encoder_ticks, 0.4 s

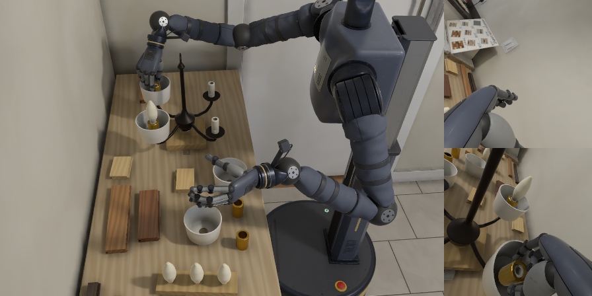R joints 59 21 -32 65 69 -86 -47, 651 -148 995, 0 0 -100, 34 94 0, 23, tips 9 21 125, 22 72 126, 7 45 69, -10 41 63, -21 41 57. L joints -23 17 21 141 -19 -34 132, 452 387 1129, 96 -25 13, -25 -97 -1, 96, tips 15 12 123, 21 -106 124, 4 -106 125, -13 -107 122, -28 -104 102. Torso joints 737. Base. Camera 389 1093 1894, 2 -72 -69, -100 -3 0
2720,2288,1679,2786,2838,1065,1515,23,9,21,125,22,72,126,7,45,69,-10,41,63,-21,41,57,1791,2244,2288,3655,1835,1663,3554,96,15,12,123,21,-106,124,4,-106,125,-13,-107,122,-28,-104,102,737,0,0,2048

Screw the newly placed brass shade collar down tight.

2720,2287,1679,2785,2838,1066,1515,0,5,42,124,27,52,123,7,45,68,-10,41,62,-21,41,57,1791,2245,2288,3654,1835,1663,3554,96,15,12,123,21,-106,124,4,-106,125,-13,-107,122,-28,-104,102,737,0,0,2048
